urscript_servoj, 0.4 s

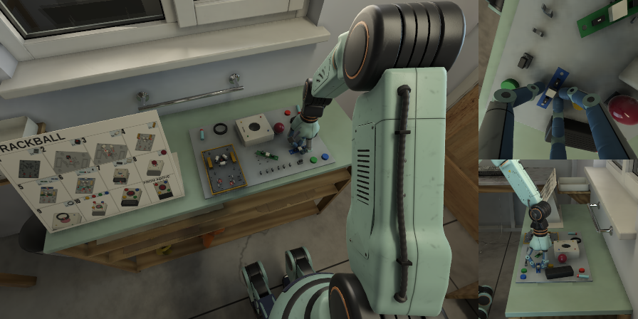R joints 20 36 98 6 36 -26, 457 -177 24, -1 0 -100, 100 3 -1, 19, tips 0 -32 147, 9 5 147, -9 5 147. Torso joints 172. Base. Head -17 57. Camera 46 189 698, 52 -16 -84, -30 -95 0
servoj([0.3430, 0.6355, 1.7136, 0.1036, 0.6248, -0.4524])
rq_move(222)
set_thumb([0.000, -0.032, 0.147])
set_index([0.009, 0.005, 0.147])
set_middle([-0.009, 0.005, 0.147])
set_torso([0.172])
set_base([0.000, 0.000, 0.0000])
set_head([-0.3014, 0.9987])

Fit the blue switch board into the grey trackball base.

rq_move(255)
set_thumb([0.000, -0.023, 0.146])
set_index([0.004, 0.002, 0.147])
set_middle([-0.003, 0.002, 0.147])
